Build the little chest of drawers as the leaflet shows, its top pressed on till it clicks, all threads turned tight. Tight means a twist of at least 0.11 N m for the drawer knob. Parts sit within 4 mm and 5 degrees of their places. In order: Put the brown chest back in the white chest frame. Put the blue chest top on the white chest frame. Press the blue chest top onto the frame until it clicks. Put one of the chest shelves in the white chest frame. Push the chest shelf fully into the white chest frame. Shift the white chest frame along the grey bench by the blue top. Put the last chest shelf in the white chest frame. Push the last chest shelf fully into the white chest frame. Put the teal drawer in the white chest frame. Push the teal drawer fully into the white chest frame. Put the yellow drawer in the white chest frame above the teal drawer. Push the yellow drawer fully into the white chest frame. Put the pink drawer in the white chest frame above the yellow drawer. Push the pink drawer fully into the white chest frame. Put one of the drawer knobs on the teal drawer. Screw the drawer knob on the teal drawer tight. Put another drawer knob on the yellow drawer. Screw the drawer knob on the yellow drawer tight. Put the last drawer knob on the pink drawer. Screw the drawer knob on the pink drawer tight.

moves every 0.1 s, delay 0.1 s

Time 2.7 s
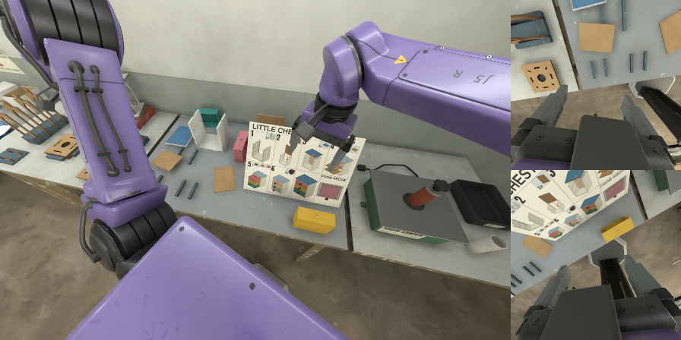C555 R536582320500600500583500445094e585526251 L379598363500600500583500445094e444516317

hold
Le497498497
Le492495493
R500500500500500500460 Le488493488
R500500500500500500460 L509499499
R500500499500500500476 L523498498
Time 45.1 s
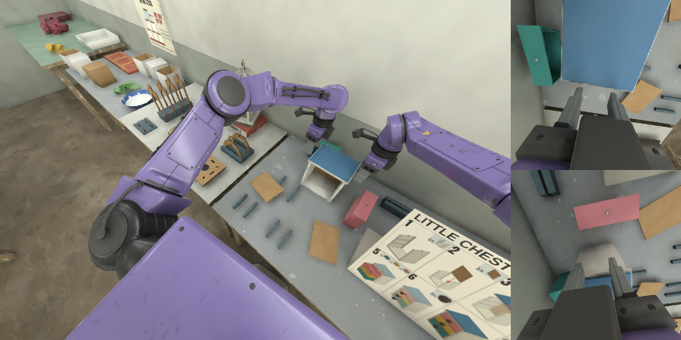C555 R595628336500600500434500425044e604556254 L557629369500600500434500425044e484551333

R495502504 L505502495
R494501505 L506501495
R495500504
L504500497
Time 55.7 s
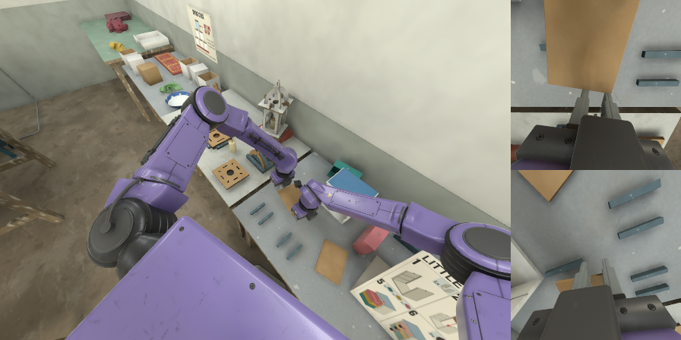C555 R550676314501600499412500453024e598578261 L530677350500600502412500453025e471563340

R550476470501492501500 L545477457498493499500
R550476471501493500500 L545477457498493499500
R546478473501493500500 L543479460498494499500
R541481478501494500500 L538482465498494499500
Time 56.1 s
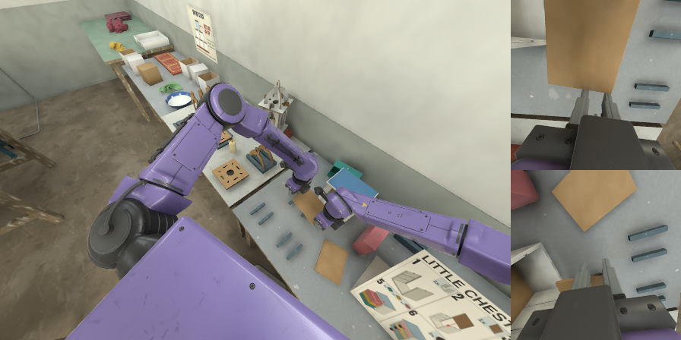C555 R568669303500600499416500445024e612569248 L545669337499600501416500445025e482559336

R530487488 L530487477
R521491498 L522492488498498499500
R510495504501499501500 L514496496
R504497506
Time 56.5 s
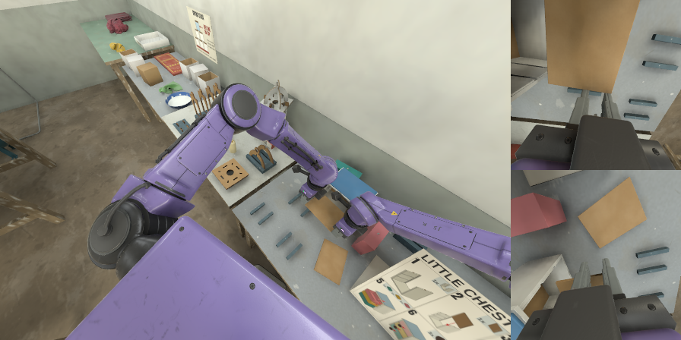C554 R579665297501600499419500441024e618565239 L554665330499600501419500441025e489557332

hold
hold
hold
hold
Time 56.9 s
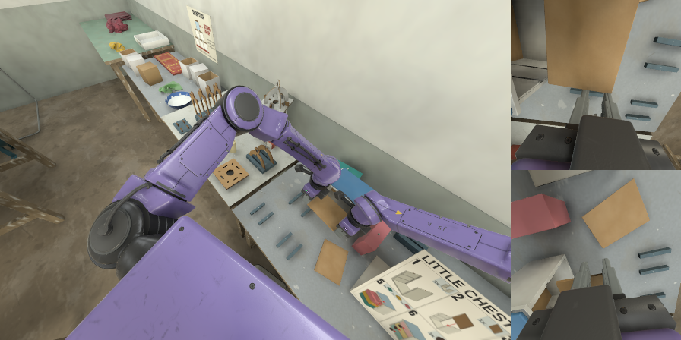C555 R581664297500600499420500441024e618564238 L556664330499600501419500441025e491558331

hold
R500496505 L505497498e498504502
R503494507500500501500 L508496500498501499500
R505493508 L510496501
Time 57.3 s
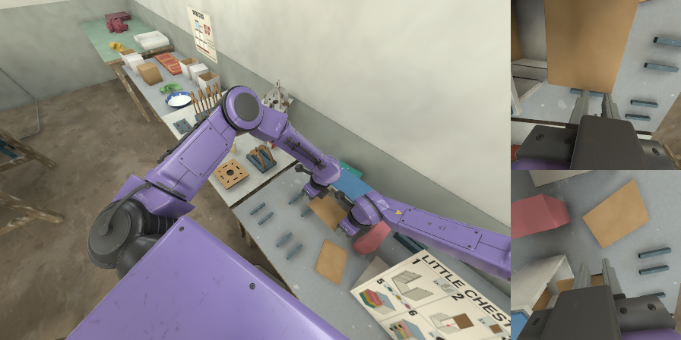C555 R581664298500600499420500441024e618564238 L557664330499600501419500441025e491558331

R504496508 L509498501
R503499507 L507500499498500499500
R501501505 L505501498
R499501504 L504502497
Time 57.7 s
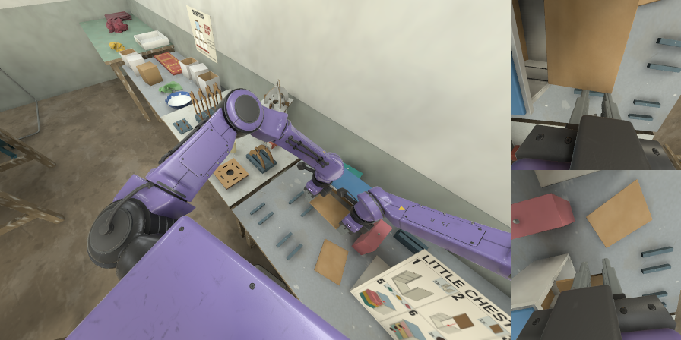C555 R583663299500600498419499441024e618564238 L559663332499600500419499441025e491559331

R499501504 L504502497
R499502504 L504503497
hold
R498499505501500500500 L503501497
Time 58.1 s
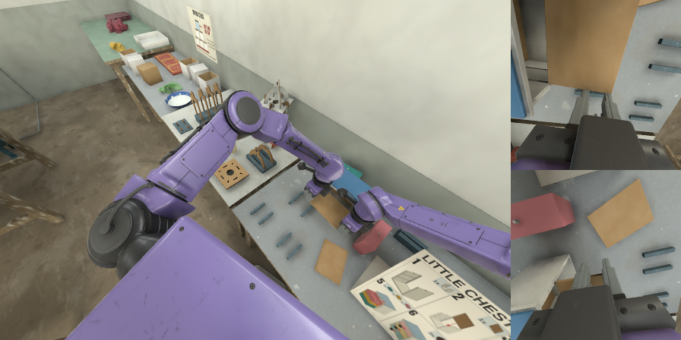C555 R584664299500600498419499441024e618564238 L559664332499600500419499441025e491560331

R498496506 L503498498498500498500
R498494506500500499500 L502497499497500498500
R498493506 L503497499
R498496506
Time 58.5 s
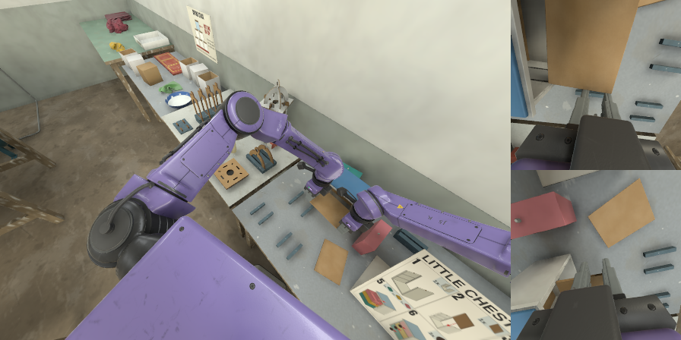C555 R584663300501600497419499441024e618564239 L559664333500600499419499441024e491561331

R499499505502500501500 L503499498499500499500
R500501505504499502500 L504499497501500500500
R501502505504499503500 L504499497501500501500
R501503505504499503500 L504499496502500501500
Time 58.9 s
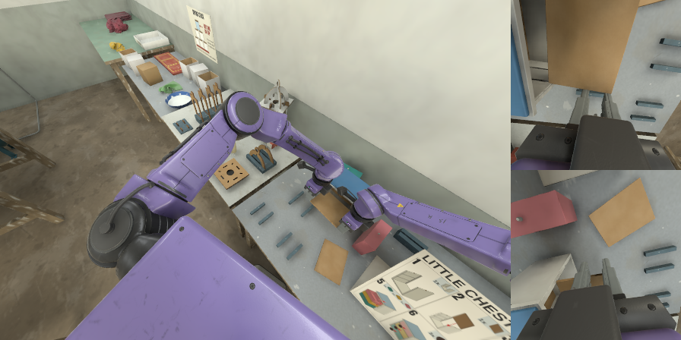C555 R584663301501600497419499441024e618564239 L560664334499600499419499441024e491561331

R500502505504499502500 L504499496501499501500
R501501505503499501500 L504499496500499500500
R502498505501498500500 L505499496498498499500
R504497505500497500500 L506499495497498498500
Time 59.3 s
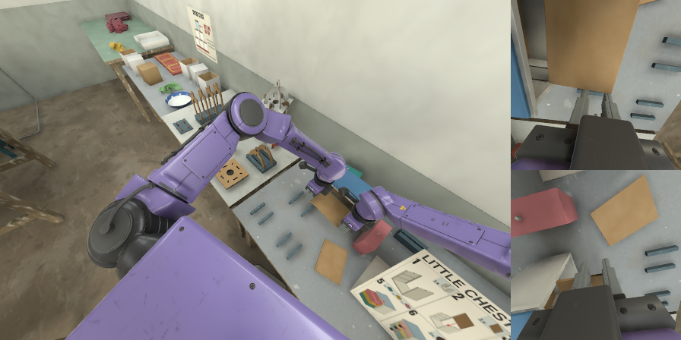C555 R585664301499600500420499440024e618565238 L560664334497600502420499440024e493561330

R505496505500497500500 L506499495497497497500
hold
R501497503501499500500 L504499495
hold
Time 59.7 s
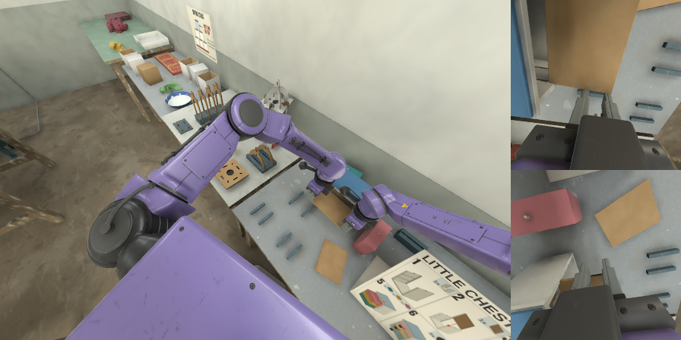C555 R587664302500600498422499438024e618565238 L561664333499600500422499438024e493561330

R498498503
hold
hold
R501498506 L506499498
R505498509 L510499501
